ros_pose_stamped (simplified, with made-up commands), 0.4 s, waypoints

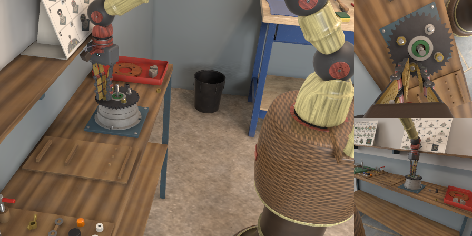R 723 18 123, -1 1 -100, -92 39 1, 16. Base. Camera 373 1166 800, 7 -84 -54, -99 -12 6
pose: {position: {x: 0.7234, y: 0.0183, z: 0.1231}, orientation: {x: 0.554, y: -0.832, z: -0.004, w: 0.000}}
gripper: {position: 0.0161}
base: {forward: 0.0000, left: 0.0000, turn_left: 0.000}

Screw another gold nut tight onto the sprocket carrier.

pose: {position: {x: 0.7244, y: 0.0180, z: 0.1230}, orientation: {x: 0.562, y: -0.827, z: -0.003, w: -0.001}}
gripper: {position: 0.0311}
